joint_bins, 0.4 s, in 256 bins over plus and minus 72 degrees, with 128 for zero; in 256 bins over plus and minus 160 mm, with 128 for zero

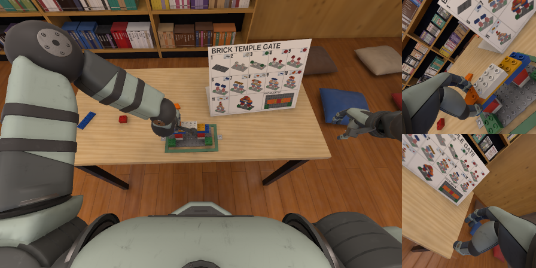R joints 135 102 62 123 77 17 -61, 390 -442 937, -1 1 -100, 98 -18 -1, 44, tips 13 11 104, 20 67 105, 5 68 105, -8 34 55. L joints 115 8 39 117 46 34 14, 471 95 822, 1 0 -100, -100 -4 -1, 30, tips 13 -18 104, 20 -60 105, 6 -60 105, -8 -37 47. Torso joints 706. Base. Head 0 62. Camera 116 -1 1422, 47 0 -88, 0 -100 0

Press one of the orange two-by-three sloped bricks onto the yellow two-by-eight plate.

128 128 128 128 128 128 128 140 128 128 128 128 128 128 128 128 128 128 128 128 136 130 130 128 130 119 128 148 128 134 128 128 121 128 128 121 128 128 129 131 128 128 128 128 128 128
